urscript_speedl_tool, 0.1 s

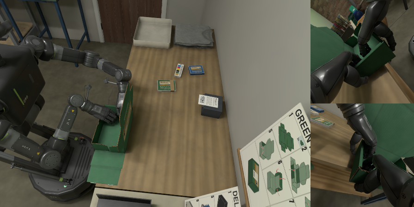R -224 1008 691, 24 96 16, 94 -19 -28, 59, tips 15 9 124, 20 85 125, 4 82 125, -12 78 121, -27 79 110. L -142 989 705, 15 98 -13, 14 10 98, 38, tips 15 -20 124, 21 -73 126, 4 -73 125, -13 -74 121, -28 -76 109. Base. Camera 1822, 3 78 62, 100 -4 0

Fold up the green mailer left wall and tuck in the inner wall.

speedl(in_tool([0.000, 0.000, 0.000, 0.00, 0.00, 0.00]), a=5) # right
rq_move(106) # right
set_thumb([0.000, 0.000, 0.000]) # right
set_index([0.000, 0.000, 0.000]) # right
set_middle([0.000, 0.000, 0.000]) # right
set_ring([0.000, 0.000, 0.000]) # right
set_little([0.000, 0.000, 0.000]) # right
speedl(in_tool([-0.005, 0.003, 0.007, 0.00, 0.00, 0.00]), a=5) # left
rq_move(154) # left
set_thumb([0.000, 0.000, 0.000]) # left
set_index([0.000, 0.000, 0.000]) # left
set_middle([0.000, 0.000, 0.000]) # left
set_ring([0.000, 0.000, 0.000]) # left
set_little([0.000, 0.000, 0.000]) # left
set_base([0.000, 0.000, 0.00])
